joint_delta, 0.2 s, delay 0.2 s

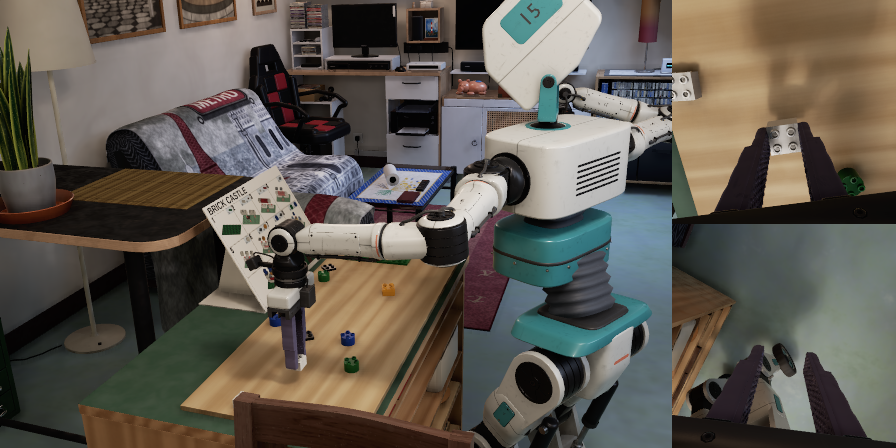R joints 133 92 -110 133 -75 107 -97, 280 -370 194, 0 0 -100, -63 -78 0, 44. L joints 92 120 -97 94 -92 85 5, 174 668 67, 0 1 -100, 50 -86 -1, 30. Torso joints 334. Base. Camera -897 1406 803, 74 -59 -33, -64 -77 -4

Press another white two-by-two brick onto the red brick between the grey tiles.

R501500501499501501500500 L505446523661500534713470 B500500500
